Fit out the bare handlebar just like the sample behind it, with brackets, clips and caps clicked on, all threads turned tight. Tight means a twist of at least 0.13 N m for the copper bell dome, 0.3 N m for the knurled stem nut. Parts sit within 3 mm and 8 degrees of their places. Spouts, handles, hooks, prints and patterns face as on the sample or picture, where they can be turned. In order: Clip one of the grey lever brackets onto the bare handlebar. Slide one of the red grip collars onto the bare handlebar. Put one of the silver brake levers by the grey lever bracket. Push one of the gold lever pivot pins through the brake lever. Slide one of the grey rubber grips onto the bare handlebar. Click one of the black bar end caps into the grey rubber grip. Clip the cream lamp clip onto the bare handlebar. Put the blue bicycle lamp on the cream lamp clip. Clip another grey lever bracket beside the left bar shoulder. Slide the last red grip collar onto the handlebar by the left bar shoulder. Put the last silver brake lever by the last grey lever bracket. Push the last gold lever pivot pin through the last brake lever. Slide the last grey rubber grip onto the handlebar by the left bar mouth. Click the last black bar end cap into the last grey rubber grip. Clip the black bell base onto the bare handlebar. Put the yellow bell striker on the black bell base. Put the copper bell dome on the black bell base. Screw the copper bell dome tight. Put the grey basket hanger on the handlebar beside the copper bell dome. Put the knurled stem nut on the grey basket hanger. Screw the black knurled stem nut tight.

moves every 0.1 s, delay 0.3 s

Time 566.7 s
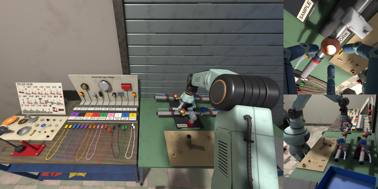C539 R580640381500600500513500401055t500465637i531518637m469518637e563542304

R505524447499495500500
R505526446499495500500t500502500
R505527448499495500500t500503500
R505530448499495500500
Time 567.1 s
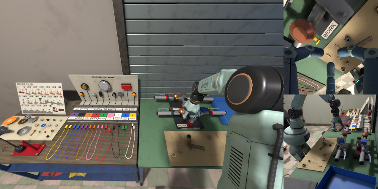C539 R582643364501600501517501401032t500476633i521512633m479512633e562532294

R504535454499495501500
R503538462500496500500
R502537473500497500500
R501530484
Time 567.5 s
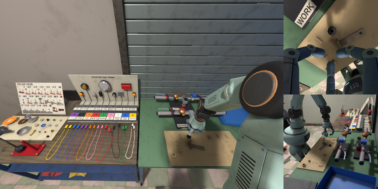C539 R585657338500600500526500403026t500479633i518510633m482510632e563527287

R501518493
R500506498
hold
R500500500
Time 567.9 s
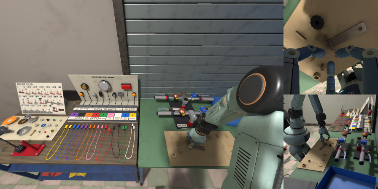C539 R585671328500600500529500404026t500479633i518510633m482510632e567531291

hold
hold
hold
R500500501
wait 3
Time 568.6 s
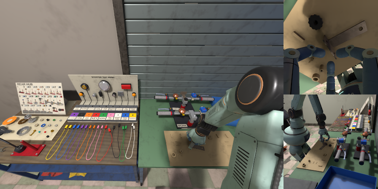C539 R585672328500600500529500404026t500479633i518510633m482510632e568532292

R500511502500499500500
R500520503
R500521503500499500500
R500516501
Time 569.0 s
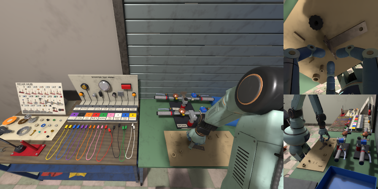C539 R585672328500600500529500404026t500479633i518510633m482510632e568532292

R500509500
hold
hold
hold
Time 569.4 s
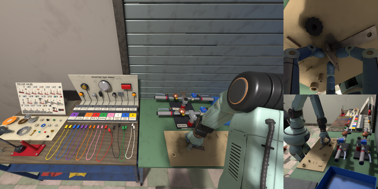C539 R585680329500600500530500405026t500479633i518510633m482510632e570537298

Rt500505500i496498500m504498500
hold
Ri496498500m504497500
Rt500504500i495497500m504497500
Rt500504500m504497500
Rt500504500i495497500m504498500
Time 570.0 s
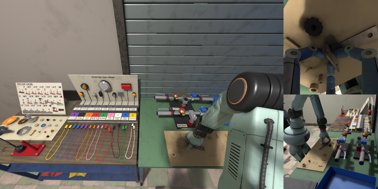C539 R585681329500600500530500405022t500481633i517510633m484510633e570538299

Rt500505500i495497500m505498500
Rt500505500i495497500m505498500
Rt500503500i500500499m505497500
Rt500499499m505497499
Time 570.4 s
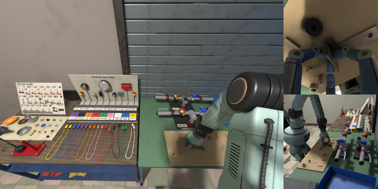C539 R585681329500600500530500405009t500487633i511506633m489506633e570538299

Rt500503498i495497497m504498497
Rt500508494i487493491m509496492
Rt500513491i482490486m515493486
Rt500513490i481489484m517492484
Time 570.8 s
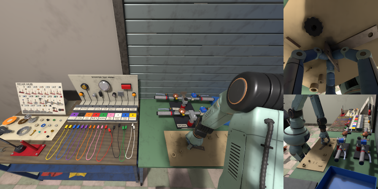C539 R585681329500600500530500405004t500490633i510506633m492504634e570538299

R500498500
R500494500m515493486
R500489500
R500485500
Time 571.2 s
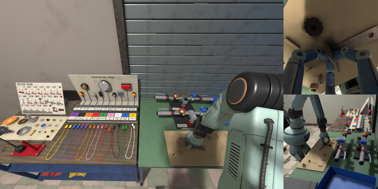C539 R585681329500600500530500405001t500492632i509506633m494502632e570538299

R500486500
hold
R500498500
hold
